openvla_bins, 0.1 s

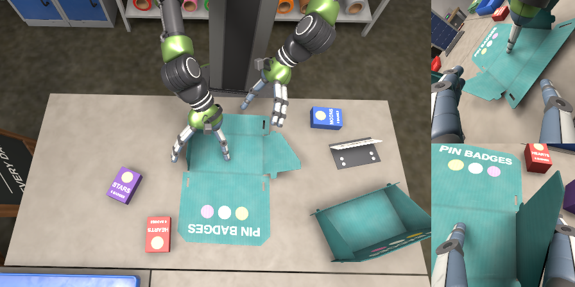R -40 34 811, -13 89 44, -97 -2 -23, 126, tips 0 -75 146, 12 74 147, -12 74 147. L 121 -86 804, -36 91 21, -49 -38 78, 126, tips 0 75 146, 12 -74 147, -12 -74 147. Base. Camera 1596, 1 -38 -93

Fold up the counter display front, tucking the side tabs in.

128 128 128 128 128 128 255 128 128 128 128 128 128 128 128 128 131 129 132 136 117 124 255 128 128 128 128 128 128 128 128 128 128 128 128
